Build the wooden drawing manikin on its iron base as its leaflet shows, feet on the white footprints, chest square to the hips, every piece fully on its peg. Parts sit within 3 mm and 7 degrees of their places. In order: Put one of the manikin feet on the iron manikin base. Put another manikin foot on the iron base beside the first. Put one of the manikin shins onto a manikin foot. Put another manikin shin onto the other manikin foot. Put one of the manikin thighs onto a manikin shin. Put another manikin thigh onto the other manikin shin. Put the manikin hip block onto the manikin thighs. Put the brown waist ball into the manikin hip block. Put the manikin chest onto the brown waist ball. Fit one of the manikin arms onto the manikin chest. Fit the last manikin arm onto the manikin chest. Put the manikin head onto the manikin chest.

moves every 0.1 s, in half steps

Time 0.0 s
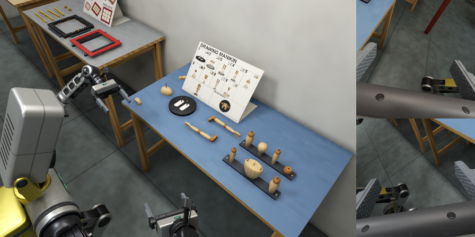C546 R488686339463544582593515534110e472707250 L434687448564538433435480427110e345707460

hold
R500496500 L500496500
R500488500e500488500 L500488500e500488500
R500476500e500476500 L500478500e500476500
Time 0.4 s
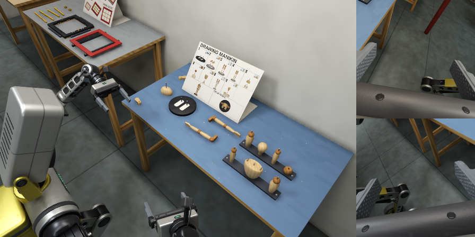C546 R488684339463544582593515534110e472706250 L434685448564538433435480427110e345706460

R500466500e500466500 L500468500e500466500
R500458500e500458500 L500458500e502460501
R500448500e503450500 L500448500e504454501
R500450500e503452500 L500448500e502454501
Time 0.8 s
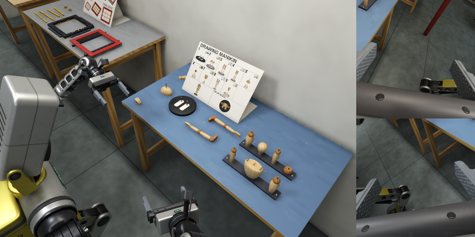C546 R488674339463544582593515534110e473697250 L434675448564538433435480426110e345697460

R500460500e500460500 L500460500e500458500
R500460500e500460500 L500460500e500460500
R500460500e500460500 L500460500e500460500
R500460500e500460500 L500460500e500460500
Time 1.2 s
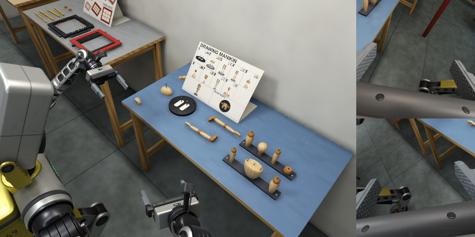C546 R488666339463544582593515534110e473688250 L434666448564538433435480427110e345688460

R500462500e500462500 L500462500e500460500
R500460500e500462500 L500460500e500460500
R500462500e500462500 L500462500e500462500
R500462500e500462500 L500460500e500462500
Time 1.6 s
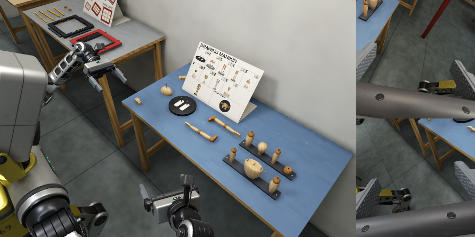C546 R488657339463544582593515534110e473679250 L434657448564538433435480426110e345679460

R500464500e500464500 L500464500e500462500
R500462500e500464500 L500464500e500462500
R500464500e500464500 L500464500e500464500
R500466500e500464500 L500464500e500464500
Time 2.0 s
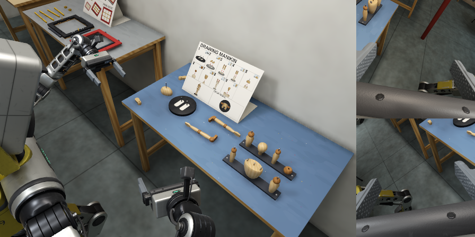C546 R488649339463544582593515534110e473671250 L434649448564538433435480426110e345671460

R500466500e500464500 L500466500e500464500
R500464500e500464500 L500466500e500464500
R500464500e500466500 L500466500e500464500
R500470500e497470500 L500470500e498466499
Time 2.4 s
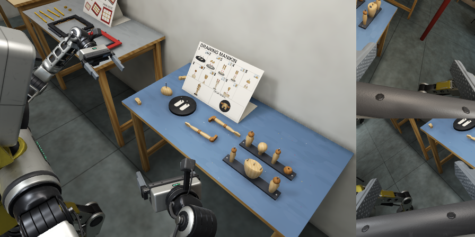C546 R488641339463544582593515534110e473663250 L434642448564538433435480427110e345663460

R500480500e494478501 L500480500e497472498
L500492500
hold
hold
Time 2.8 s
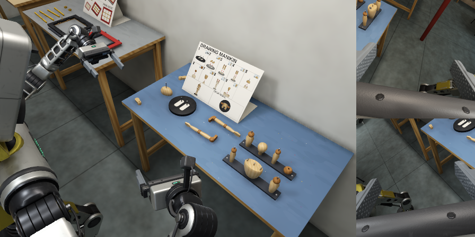C546 R488640339463544582593515534110e472661250 L434640448564538433435480426110e345660459

hold
hold
L500498500
B500500506
B500500517
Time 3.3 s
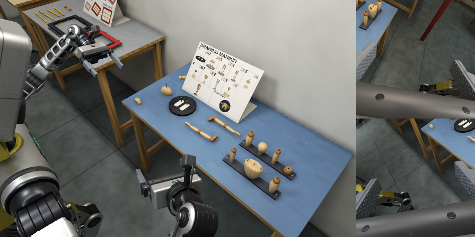C546 R488640340462544581592515535110e473660251 L433640448565538434436480426110e344660459

B500500529
R500500503 L499500502 B500500540
L499500502 B500500550
B500500559
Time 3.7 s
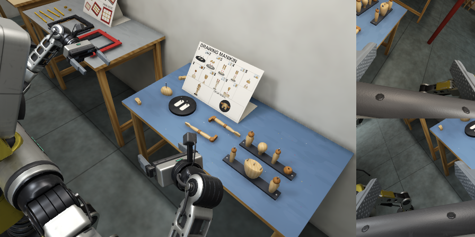C546 R487640354452544576587515547110e482660262 L418640454573538443446480418110e330660454

L497500500 B500500566
R499498501 B500500571
B500500575
B500500577
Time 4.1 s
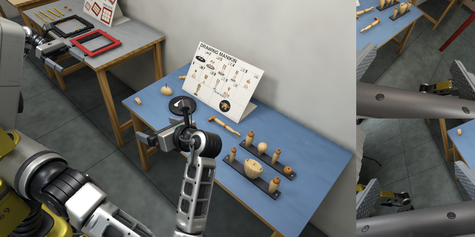C546 R480640378436544563575515565110e496660285 L391640460584538460466480408110e307660441

L498500501 B500500577
B500500575
B500500571
B500500566
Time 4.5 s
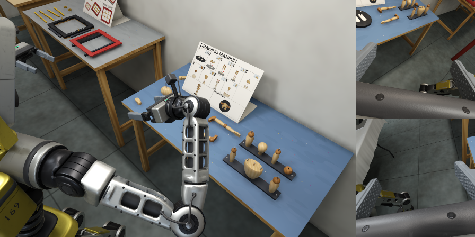C546 R469640399424544547558515580110e505660313 L364640459590538480487480403110e285660422

L502500499 B500500559
B500500550
B500500539
R502500500 L502500502 B500500528
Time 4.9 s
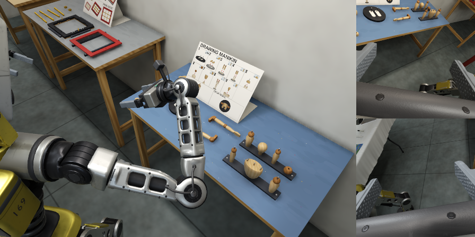C546 R460640411418544536547515587110e507660333 L347640456592538493501480402110e273660406

B500500517
R504500497 L504498499 B501500506
R502500498 B506500494
B515500484
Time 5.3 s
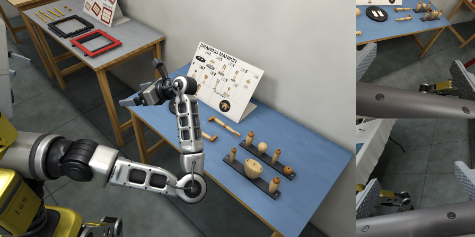C546 R460639412418544536546515587110e507660337 L347640457592538494501480402110e272660405

L501502504 B525499475
R501502504 B534499467
R502502502 L503502504 B543499459
B550498452
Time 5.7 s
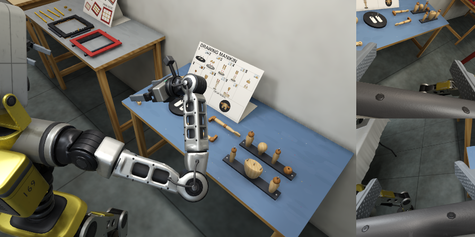C546 R470640419422544545555515582110e509660338 L363640476591538484491480402110e281660429

B556497445
R502500499 L503500501 B561496440
B565496436
B567496433
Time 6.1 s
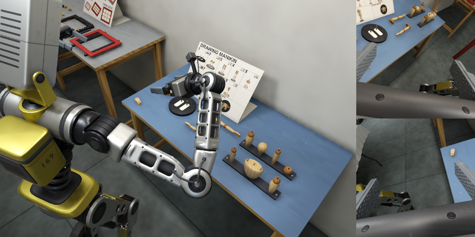C546 R489640428432544558570515570110e512661341 L394640504586538467473480406110e305660471

B568496432
B568496432
B567496434
L502500499 B564496436
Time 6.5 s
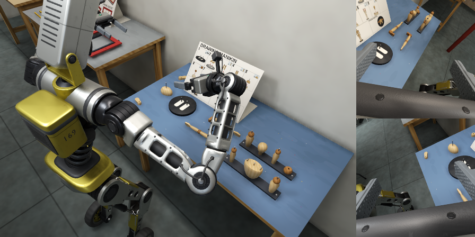C546 R512640433445544571582515555110e516661343 L434640526578538450454480414110e340660512

B560496440
B555497446
L499498499 B549498453
B541499460
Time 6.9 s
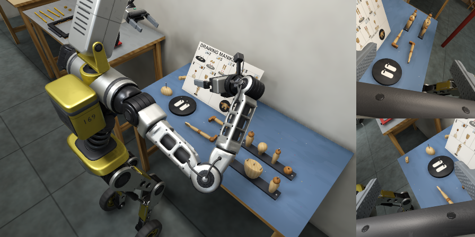C546 R530640433457544579590515541110e520661344 L468640538569538438441480422110e375660540

B532499467
R499500499 B523499476
L496498499 B514500486
R499500502 B506500495
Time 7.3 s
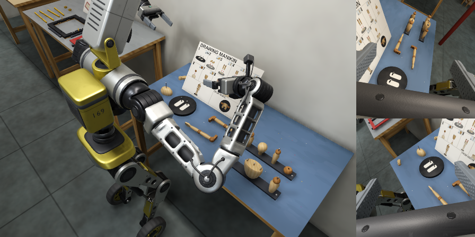C546 R537640432462544581592515535110e522661344 L482640541565538434436480426110e392660551

hold
hold
hold
hold
E499503
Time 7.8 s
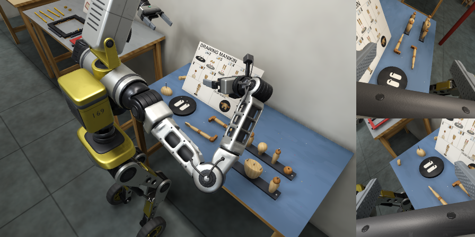C546 R537640433462544581592515535110e522660344 L481640541565538434436480426110e392660551

E496520
E491545
E487565
E486564
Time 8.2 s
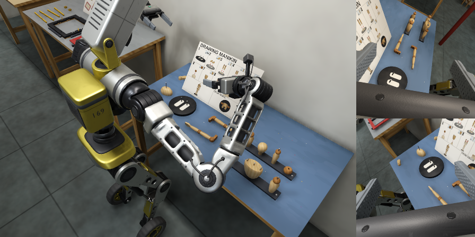C546 R537640433462544581592515535110e522660344 L481640541565538434436480426110e392660551

E491544
hold
hold
hold
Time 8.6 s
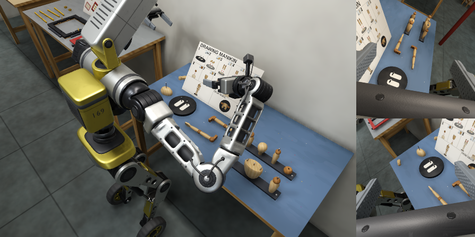C546 R537640433462544581592515535110e522660344 L481640541565538434436480426110e392660551

hold
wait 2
R506514492496508499500 L491514496507504505460
R514530483490516497500 L483530490516506512460
R524550473482528497500 L470550484526510518460
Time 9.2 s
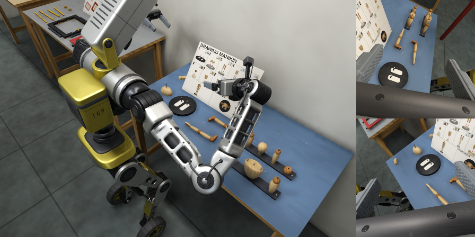C546 R538643431467547582594515529110e521663344 L480643540562544435435481426077e391659551

R535568464478538497500 L459566478536516525471
R548582456475544494500 L448584473542518530500
R559590451472546495500 L444594472544520531500
R557596447472548495500 L440604475544520528500
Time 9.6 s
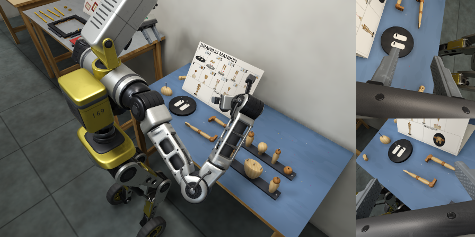C546 R548660422494562578599515496110e512673342 L469661534542573446429489430048e385657551

R548600446472548495500 L440606477543520526500
R532600447472548495500e436530487 L442604486544524524500
R521596449472544495500e434522485 L446602494544526521500
R511580456476536495500 L453604491531522515500
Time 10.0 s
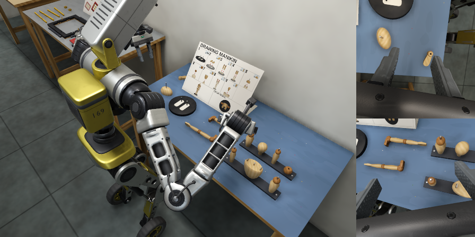C546 R556681410522577561591507459110e498680340 L457683531520593469419497441048e378657549

R503564465482528497500 L457606482519516508500
R500544476487520498500 L458606473509512504500
R500526486491512499500 L461604468506508502500
R500512493496506499500 L463602469504506501500
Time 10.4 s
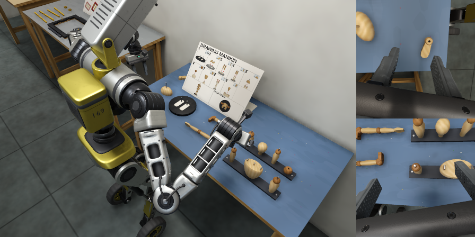C546 R557692405532582548583500445110e490683339 L447707525513596476414499449048e368657544

L465598470503508502500
L468584475502508501500
L478566479503504500500
L483544486503502500500
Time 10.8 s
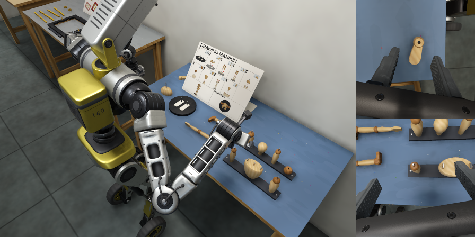C546 R556692404532582547583500444110e490683339 L441725520512597478412500453048e364659542

L490526490
L495512497
hold
hold
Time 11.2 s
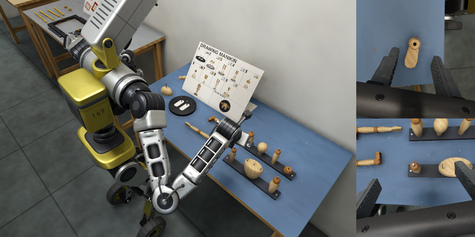C546 R556692404532582547583500444110e490683339 L439729519512597478411500454048e363659541

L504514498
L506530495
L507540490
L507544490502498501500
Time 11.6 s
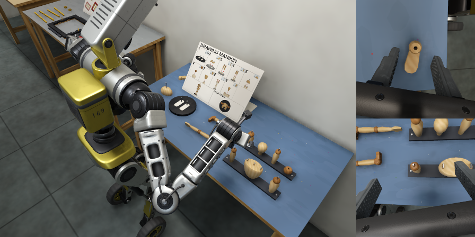C546 R556692404532582547583500444110e490683339 L441734518511597478411500454048e365664540

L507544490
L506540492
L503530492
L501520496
